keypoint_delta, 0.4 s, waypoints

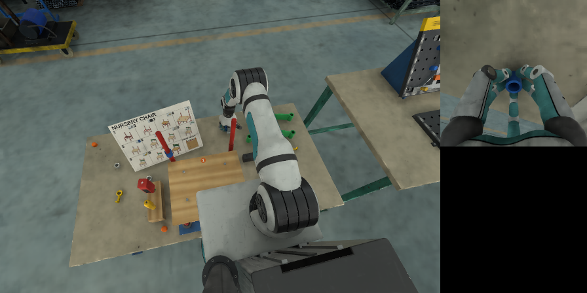R 48 1011 667, 1 100 0, -98 1 21, 25, tips 0 -19 147, 19 -6 147, 12 17 147, -12 18 147, -19 -6 147. Base. Head -12 62. Camera 1033, 0 88 47, 100 0 0

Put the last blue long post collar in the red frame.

R500496500485500503516500496t500508497i493502496m495492495r505492496l509502496 B500500500 E501500
